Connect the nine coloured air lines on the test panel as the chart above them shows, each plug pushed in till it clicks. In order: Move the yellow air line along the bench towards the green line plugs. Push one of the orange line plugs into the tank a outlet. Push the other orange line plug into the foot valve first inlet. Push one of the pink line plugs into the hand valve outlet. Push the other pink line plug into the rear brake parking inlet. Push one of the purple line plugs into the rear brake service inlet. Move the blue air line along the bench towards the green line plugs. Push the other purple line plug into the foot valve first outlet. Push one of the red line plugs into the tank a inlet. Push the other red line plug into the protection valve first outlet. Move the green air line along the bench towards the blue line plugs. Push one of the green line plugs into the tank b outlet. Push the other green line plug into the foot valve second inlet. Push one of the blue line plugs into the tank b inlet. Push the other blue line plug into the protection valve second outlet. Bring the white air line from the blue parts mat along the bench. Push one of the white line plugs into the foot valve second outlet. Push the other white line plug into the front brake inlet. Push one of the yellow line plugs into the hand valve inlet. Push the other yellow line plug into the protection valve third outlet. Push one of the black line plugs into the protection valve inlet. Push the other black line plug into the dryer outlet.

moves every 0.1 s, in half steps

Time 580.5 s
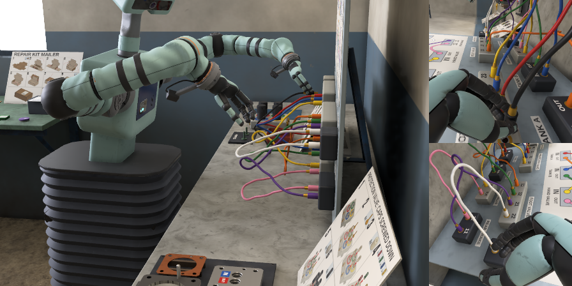C516 R514581564552579468551500586027t513519605i518559605m503559605e412567564 L578599732558576472519521596008t512473604i518451606m504453605e500567809

hold
hold
hold
Lt503485495m500503499
hold
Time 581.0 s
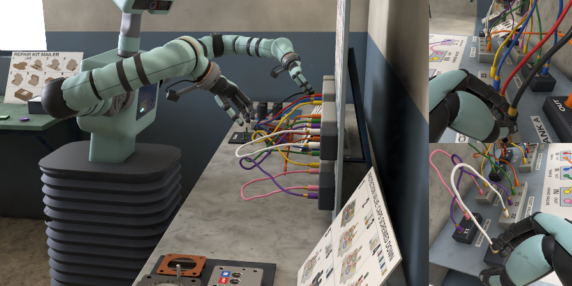C516 R514581564552579468551500586027t513519605i518559605m503559605e412567564 L578599732558576472519521596008t512473604i518451606m504453605e500567809

hold
hold
hold
hold
hold
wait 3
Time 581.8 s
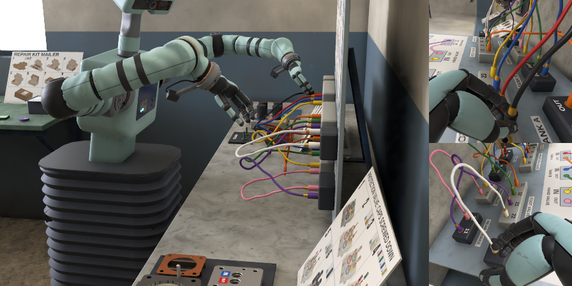C516 R514581564552579468551500586027t513519605i518559605m503559605e412567564 L578599732558576472519521596008t512472604i518451606m503452605e500567809

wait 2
L500496500
L509494499501496502500
L517494497502492503500
L515496498
L509496499
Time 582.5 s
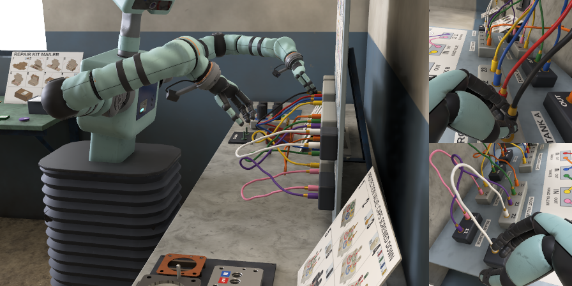C516 R514581564552579468551500586027t513519605i518559605m503559605e412567564 L581598731558577474516520597008t512472604i518451606m503452605e502567808

L507496500
L506496499
L504498500
hold
Lt501484495i499513495
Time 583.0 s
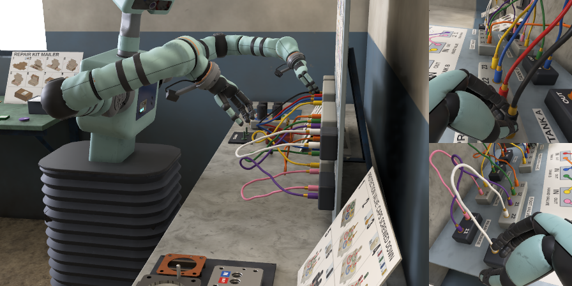C516 R514581564553579468551500586027t513519605i518559605m503559605e412567564 L582598731558577474516520597008t513472604i518451606m503453605e504567806

Lt501482493i499515494m500504498
Lt502480492i499516493m500505498
hold
hold
L503498501t503477490i499518492m501506497
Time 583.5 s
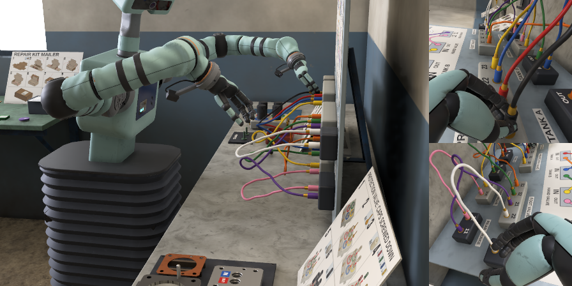C516 R514581564552579468551500586027t513519605i518559605m503559605e412567564 L583598731558577474516520597007t512472604i517451606m503453605e504567806

L507498500t505466482i499526486m501510495
L512498500t505464479i498528484m501512494
L513500502
L513500502
L514502501
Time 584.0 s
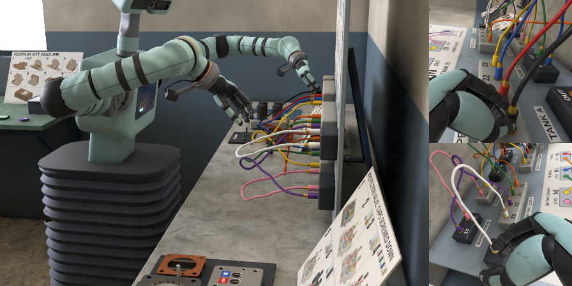C516 R513580564553579468551500586027t513519605i518559605m503559605e412567564 L584598731558577474516520597006t512470604i519451606m504452606e505568805

hold
L514502501499498498500
L515504502
L516504504t505465480i497527485m501513493
L512502505
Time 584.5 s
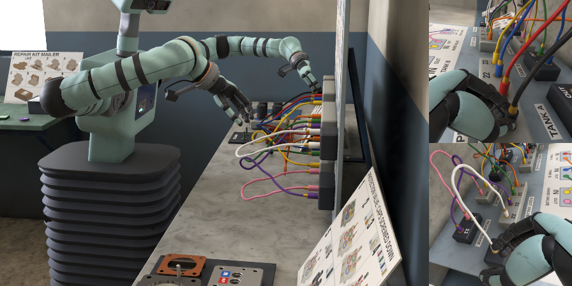C516 R513581564553579468551500586027t513519605i518559605m503559605e412567564 L585598731558577474516521597006t512470604i519451606m505451606e506568804

L512502505
Lm498515492
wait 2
L507502503
L501502502
L496500500
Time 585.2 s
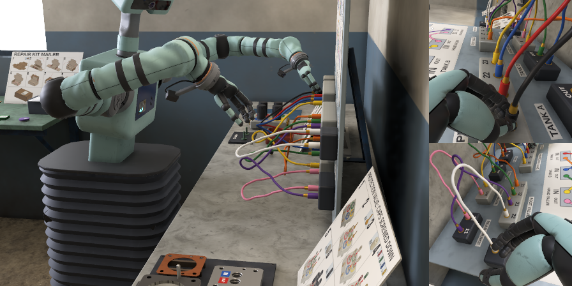C516 R514581564552579468551500586027t513519605i518559605m503559605e412567564 L585598731559577474515521597006t512470604i518451606m507451606e506568805

L493498500
L493498500
hold
hold
hold
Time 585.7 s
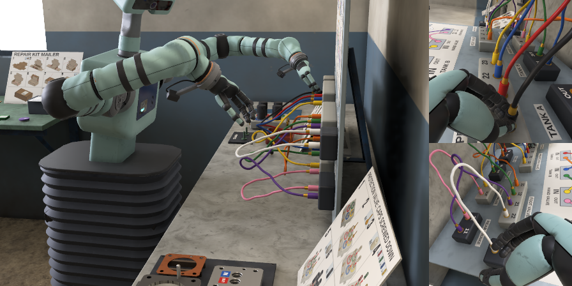C516 R514581564552579468551500586027t513519605i518559605m503559605e412567564 L585598731559577475515521597006t511470603i518451606m507451606e505568806

Lt506473487i498521490m498513493
Lt502490497i499508497m499504498
Lt500501500i500499500m500499500
Lt500501500m500498500
Lt500501499i500498499m501497500
Lt500501499i500498499m501497500
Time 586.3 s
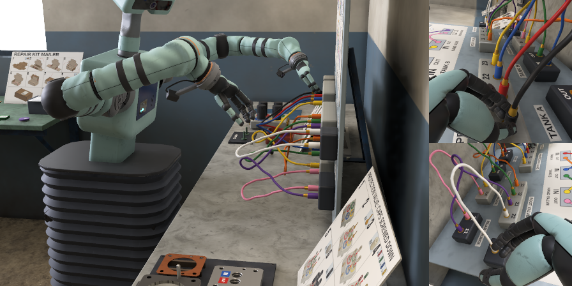C516 R514581564552579468551500586027t513519605i518559605m503559605e412567564 L585598731559577474515521597011t510473604i518449606m507449606e505568806

Lt501504500i500493500m500495500
Lt502509501i500490500m499492500
Lt502508501i499493500
Lt501504501m498496500
Lm497499500
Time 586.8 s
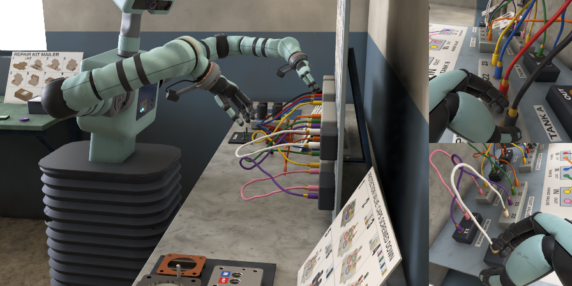C516 R514581564552579468551500586027t513519605i518559605m503559605e412567564 L585598731559577474515521597028t512481604i518440606m506441606e505568806

Li500501500
hold
Le507516496
Lt501499500e506536499
Le508544498
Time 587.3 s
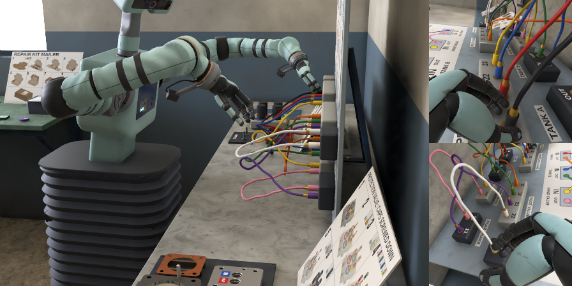C516 R514581564552579468551500586027t513519605i518559605m503559605e412567564 L585598731559577474515520597027t512481605i518441606m503441606e505571806

Le509548495
L498496501e508548493
L496494505496500500500e502540496
L491486512488500500500e492526507
L479470527476498503500e477518523
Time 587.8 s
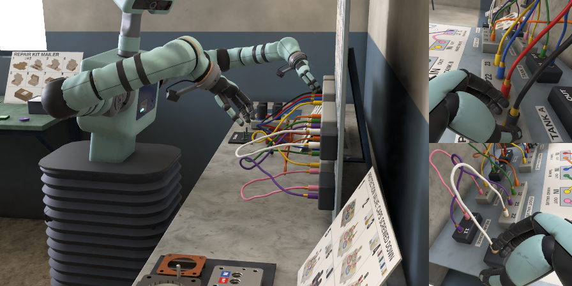C516 R514581564552579468551500586027t513519605i518559605m503559605e412567564 L584597732558576471515524596027t513480605i518441606m503441606e505582806

L462456541459498510500
L447448552453496519500
L440452559455490527500
L439478562464482533500
L446516562478470537500
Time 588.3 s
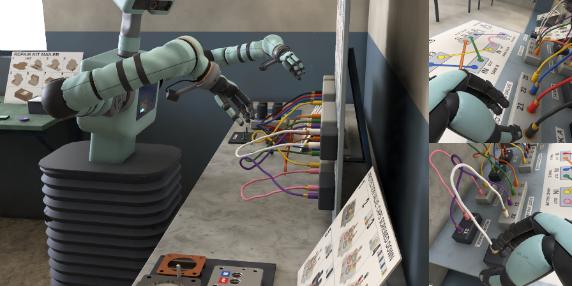C516 R514581564553579468551500586027t513519605i518559605m503559605e412567564 L572586743550571450502557582027t513480605i518441606m503441606e487583820

L457548556490462538500
L468570547499458538500
L476580542504456535500
L480582540506456534500
L480582537505454532500
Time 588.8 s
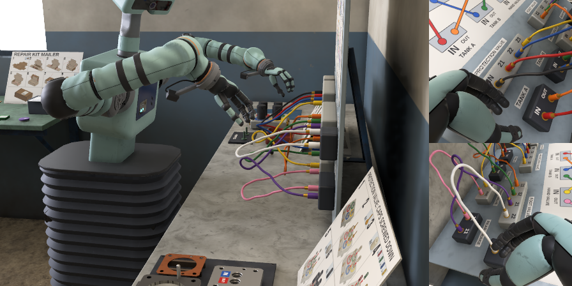C516 R514581564552579468551500586027t513519605i518559605m503559605e412567564 L562604758541584463452554569027t513480605i518441606m503441606e471567825

L480584537507454531500
L479584536507454531500
L477584535505452532500
L477584535504452530500
L477586532504454530500
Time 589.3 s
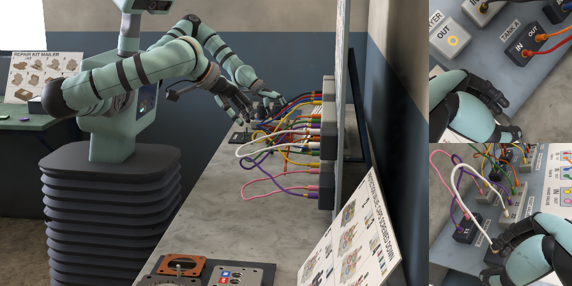C516 R514581564552579468551500586027t513519605i518559605m503559605e412567564 L556631769524596483411529536027t513480605i518441606m503441606e478549816

L479582527503456528500
L482574517501460525500
L486560508500470519500e549510464
L491538501501486509500e527518486
L495518499502496503500e512516497
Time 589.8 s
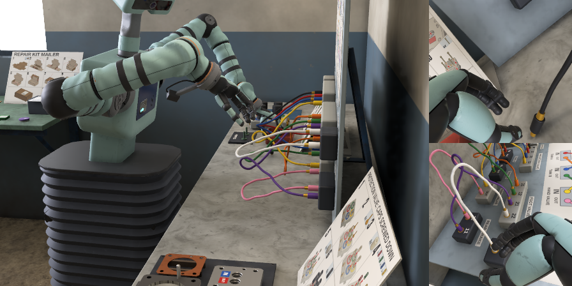C516 R514581564552579468551500586027t513519605i518559605m503559605e412567564 L552650773509599488401509507027t513480605i518441606m503441606e491549806

L496504500e507506496
L498498501
hold
hold
hold
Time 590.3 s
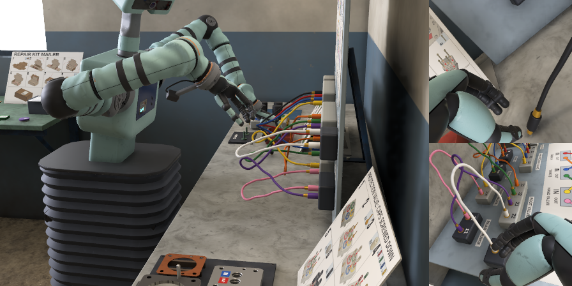C516 R514581564552579468551500586027t513519605i518559605m503559605e412567564 L551651772508599489401509507027t513480605i518441606m503441606e491550806

L498512497
L498526489
L499530487
L499528487498502501500
L498520489e520514483
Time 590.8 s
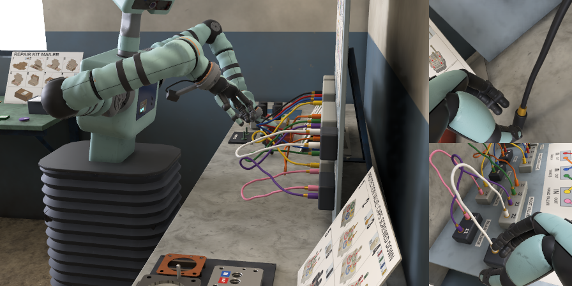C516 R514581564552579468551500586027t513519605i518559605m503559605e412567564 L551657770508599489401509507027t513480605i518441606m503441606e496555804

L498514492e520506479
L498508497e517504481
L499504498e511500487
L500500500e507498491
hold
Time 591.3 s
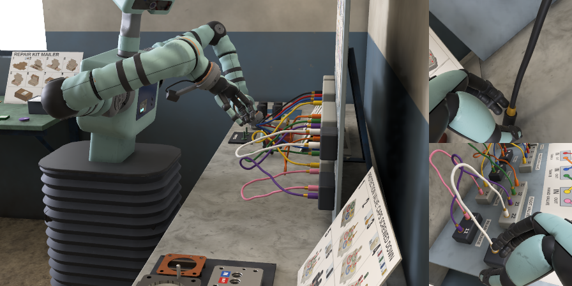C516 R514581564552579468551500586027t513519605i518559605m503559605e412567564 L552661768507599488401508508027t513480605i518441606m503441606e499555800

hold
hold
Lt500494500i500506500m500506500
hold
Lt500494500i500506500m500506500
Lt500494500i500506500m500507500
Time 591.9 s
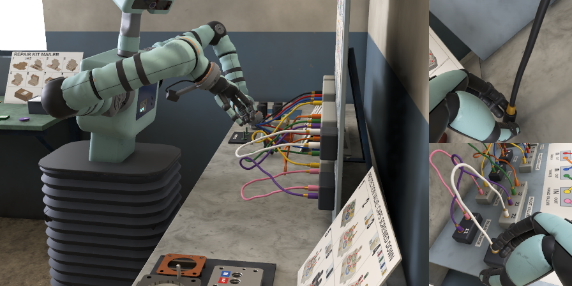C516 R514581564552579468551500586027t513519605i518559605m503559605e412567564 L552661768507599488401508508016t513475605i518447606m503446606e499555800

Lt500494500i500506500m500506500
Lt500496499m500507499
Lt500494498i500504498m500502498
Lt501487496i500508497m500504498
Lt502480492i499512495m501505497
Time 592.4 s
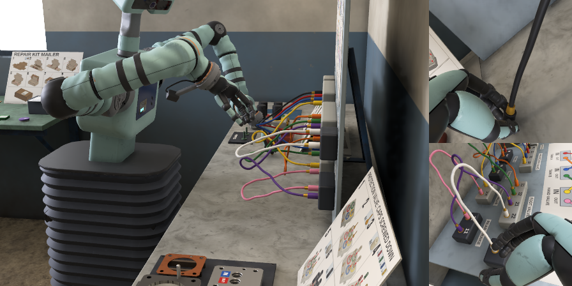C516 R514581564552579468551500586027t513519605i518559605m503559605e412567564 L552661768507599488401508508010t513473605i518450606m503451605e499555800

Lt502479492i499513495m501506497
Lm501507497
Li499514495m500507497
hold
hold
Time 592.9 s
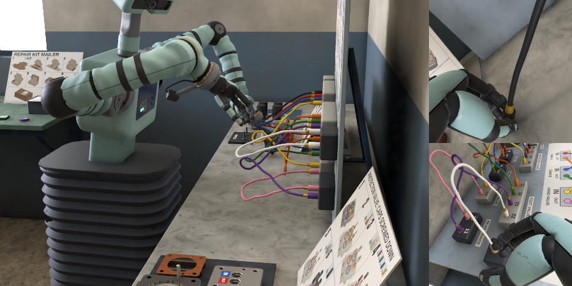C516 R514581564552579468551500586027t513519605i518559605m503559605e412567564 L552661768507599488401508508008t513472605i518450606m503451605e499555800

L498486504504508500500
L496470509509518499500e480482517
L499446514515532498500
L500424516520546495500
L501412513524552493500
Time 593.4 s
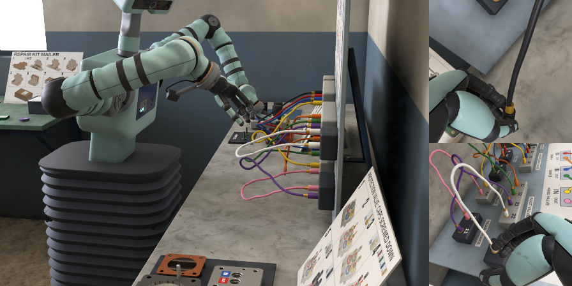C516 R514581564552579468551500586027t513519605i518559605m503559605e412567564 L552650771508600498406508532008t513472605i518450606m503451605e492548804

L505406509525552492500
L507406503524552490500
L509406499522552487500
L511406498520552486500
L514408496519552484500
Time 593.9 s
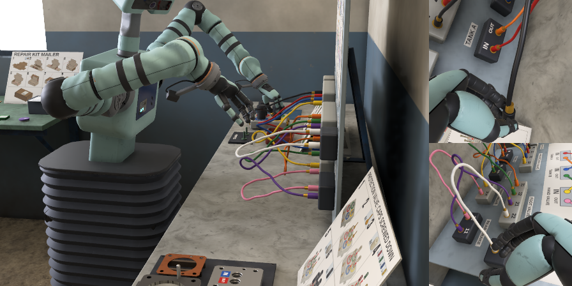C516 R514581564552579468551500586027t513519605i518559605m503559605e412567564 L554625772522597512433506574008t513471605i518450606m503451605e479536807

L520410490517552481500e471512529
L526414482516554479500
L536424474513552478500
L545438466510552478500
L556452462506552475500
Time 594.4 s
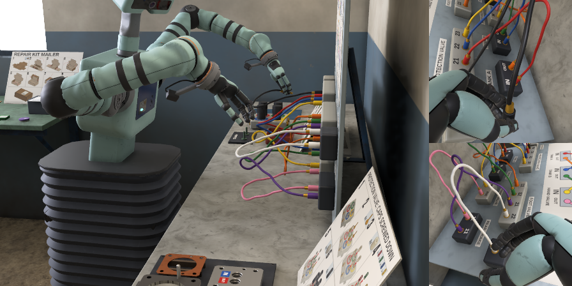C516 R514581564552579468551500586027t513519605i518559605m503559605e412567564 L565604766546588508479502598008t513471605i518450606m503451605e478541812

L563466458504550475500
L563478461502546476500
L556488469499540479500
L541494483499526487500
L525496492500510493500
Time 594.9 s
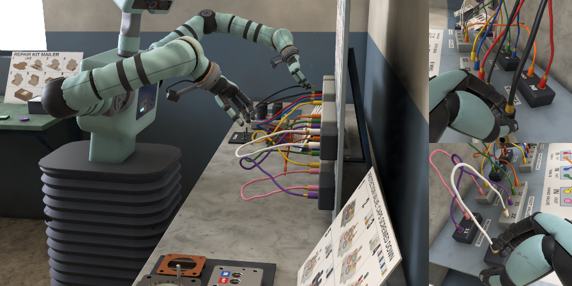C516 R514581564552579468551500586027t513519605i518559605m503559605e412567564 L581598756561579488518500598008t513471605i518450606m503451605e492545802

L510496497500502496500
hold
hold
hold
L503500498499500498500
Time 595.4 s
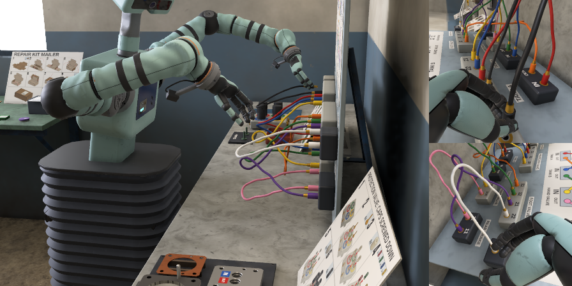C516 R514581564552579468551500586027t513519605i518559605m503559605e412567564 L582598755562577488519500598008t513471605i518450606m503451605e494545801

L510502497498502497500
L511500496500502496500
L512500497500502496500
L511498498
L508498498
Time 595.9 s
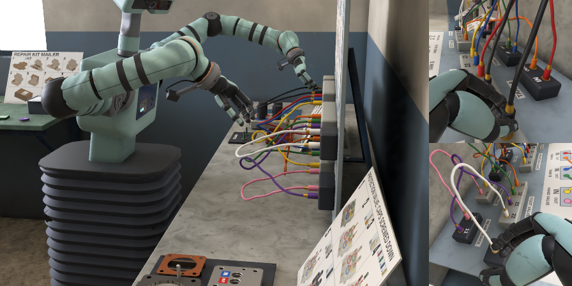C516 R514581564552579468551500586027t513519605i518559605m503559605e412567564 L586599754564576486521500598008t513471605i518450606m503451605e496547798

L506496499
L506496499
hold
L501498502t500481493i499515494m501505498
L501498502
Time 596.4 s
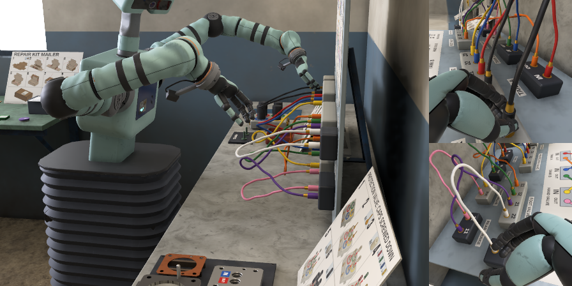C516 R514581564553579468551500586027t513519605i518559605m503559605e412567564 L588599754564575486521500598008t514471605i518450606m503451605e498547797

hold
hold
L504498500
L509498499
L511498498
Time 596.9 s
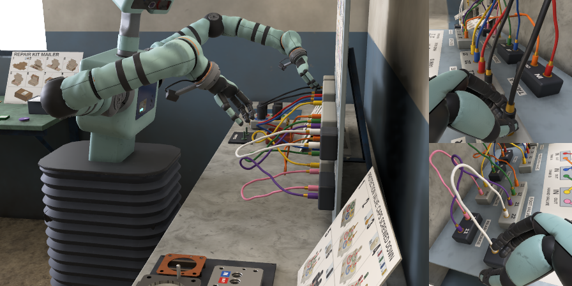C516 R513581564553579468551500586027t513519605i518559605m503559605e412567564 L589599754564576486521500598008t514471605i519450606m504451605e498548796

L511500498
L507498500
hold
hold
hold
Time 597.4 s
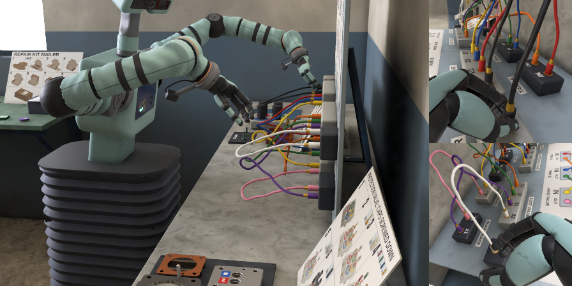C516 R513581564553579468551500586027t513519605i518559605m503559605e412566564 L589599754564576486521501598008t514471605i519450606m504451605e499548795

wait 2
L498500501t499485495i498511496m500504499
L490500503t500495499i499504499m500501500
L481500504t500501500i500499500m500499500
L474498504500498500500t501501500i501499500
L473496505t501501500i501498500m500498500
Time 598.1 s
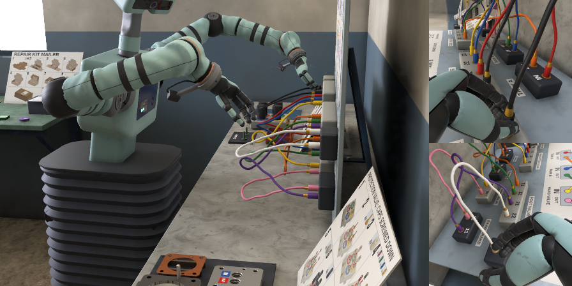C516 R514581563552579468551500586027t513519605i518559605m503559605e412567564 L587600754564575487520500598012t513474605i518449606m504449606e496547798

L479496503500498500500t501501500i500497500m500498500
Lt501505499i500493499m500494499
Lt500504499i500495499
Lt499503500i499497500
Lt499501500i499499500
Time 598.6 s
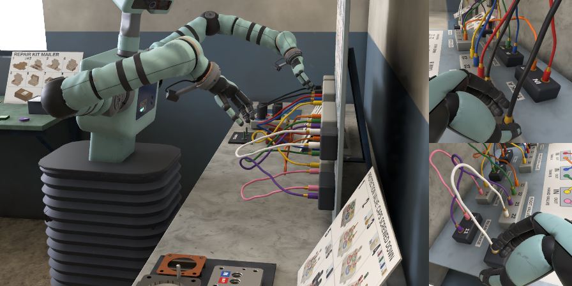C516 R514581564552579468551500586027t513519605i518559605m503559605e412567564 L584599754564576487519500598022t514478604i518443605m504444605e495546800

Lt499497500i499502500m499502500
Lt499494500i500506500m499504501
hold
Lt500495500i500506500m500505500
Lt500495500i500506500m500506500
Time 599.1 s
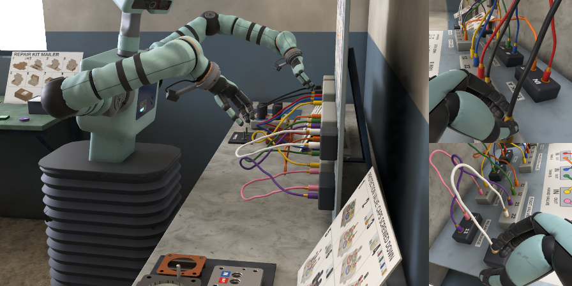C516 R514581564552579468551500586027t513519605i518559605m503559605e412567564 L584599754564576487519500598012t513473605i518449606m503448606e495546800

Lt500495500i500506500m500506500
Lt500501500i500506500m500506500
Lt500498499m500502499
Lt500492497i500504498m500503498
Lt501486496i499506497m501503498
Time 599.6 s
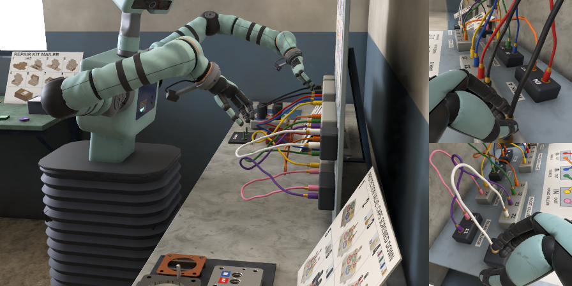C516 R514581564552579468551500586027t513519605i518559605m503559605e412567564 L584599754564576487519500598007t513472605i518454606m503452606e495546800

Lt501483495i499509496m501506498
Lm501506497
hold
Li499510496
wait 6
L497494499
L500492500
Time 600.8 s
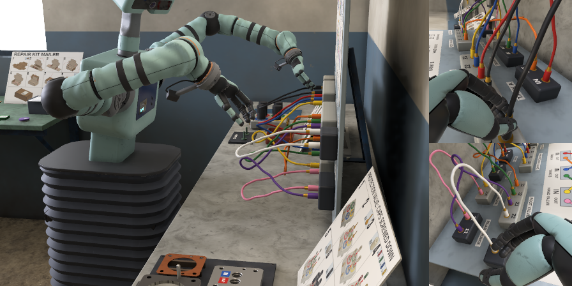C516 R514581564552579468551500586027t513519605i518559605m503559605e412567564 L584599754564576487519500598004t513470605i518454606m504452606e495546800

L504494500
L507496500
L509498499
L513498499
L514498501
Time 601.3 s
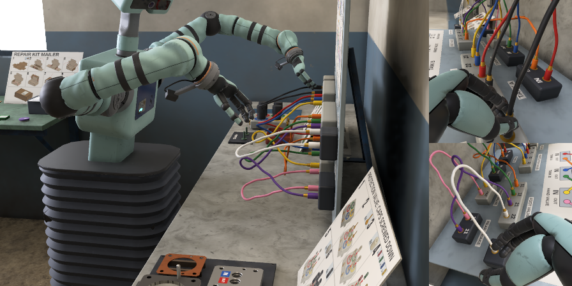C516 R513580564553579468551500586027t513519605i518559605m503559605e412566564 L585599754564576487519500598004t515470605i518454606m504452605e496546798

L513500502
L513500502
L513500502
L513500502
L511500503
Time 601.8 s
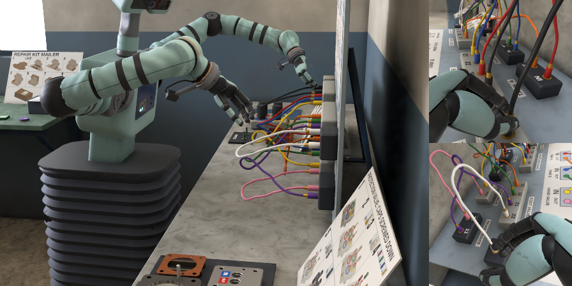C516 R513581564553579468551500586027t513519605i518559605m503559605e412566564 L587599754564576487520500598004t516470605i518454606m504452605e497547797

L510498501
hold
hold
hold
L505498501
L500498500
